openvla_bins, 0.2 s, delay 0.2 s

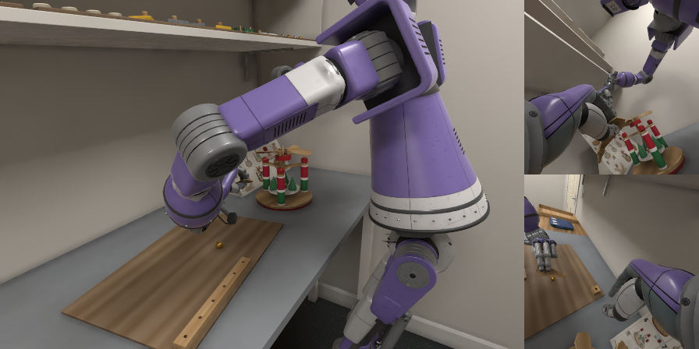R -32 -152 1068, -2 99 13, -98 1 -20, 8, tips 15 30 124, 15 63 125, 6 44 74, -10 40 66. L -54 18 891, 42 12 90, -8 99 -9, 0, tips 16 -39 124, 24 -54 125, 7 -51 126, -10 -42 56. Base. Camera 501, -4 -94 -33

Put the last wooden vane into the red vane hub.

111 138 119 123 102 125 20 128 128 128 128 128 128 128 128 128 128 128 128 127 110 140 145 134 107 0 128 128 128 128 128 128 128 128 128 128 128 128 128 128 128
